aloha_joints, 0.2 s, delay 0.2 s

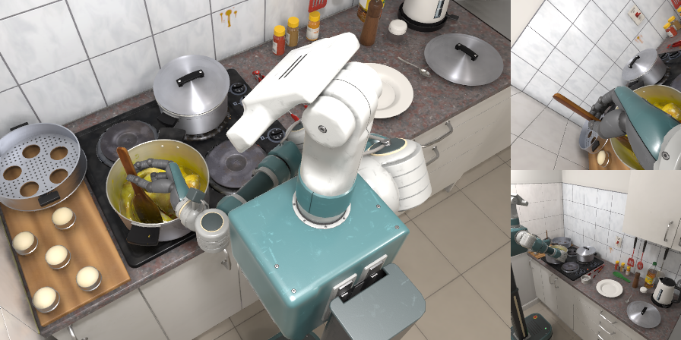R joints 51 11 -100 117 139 96 -4, 441 177 258, 65 76 -2, 76 -65 0, 2, tips 14 38 124, 23 55 125, 8 55 125, -10 43 56, -22 42 51. Torso joints 884. Base. Camera -182 248 1084, 49 -30 -82, -52 -85 -1
[0.894, 0.191, -1.752, 2.045, 2.424, 1.679, -0.067, 0.02, 0.014, 0.038, 0.124, 0.023, 0.055, 0.125, 0.008, 0.055, 0.125, -0.010, 0.043, 0.056, -0.022, 0.042, 0.051, 0.884, 0.000, 0.000, 0.000]

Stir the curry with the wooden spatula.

[0.840, 0.250, -1.749, 2.066, 2.368, 1.603, -0.061, 0.00, 0.018, 0.069, 0.110, 0.021, 0.042, 0.119, 0.004, 0.038, 0.115, -0.010, 0.043, 0.056, -0.022, 0.042, 0.051, 0.884, 0.000, 0.000, 0.000]
